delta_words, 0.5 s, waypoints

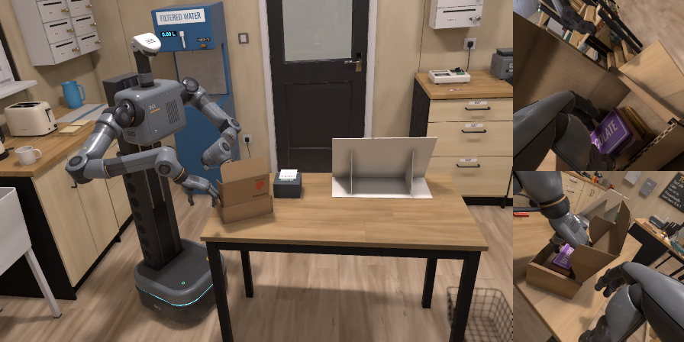R -275 779 1349, -1 99 10, 100 0 10, 68, tips 17 4 124, 27 89 125, 6 89 125, -16 89 121. L -140 860 1491, 29 95 9, -31 1 95, 51, tips 17 -13 123, 27 -83 125, 6 -78 124, -15 -74 121. Base. Camera 1725, -4 44 90, 100 8 0

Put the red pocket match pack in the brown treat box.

R right 0 open 1t500500500i500500500m500500500r500500500 L left 1 up 58 away 23 tipnear 4 ccw 3 tipleft 14 open 17t500509500i500494499m500491500r499486500 B500500500
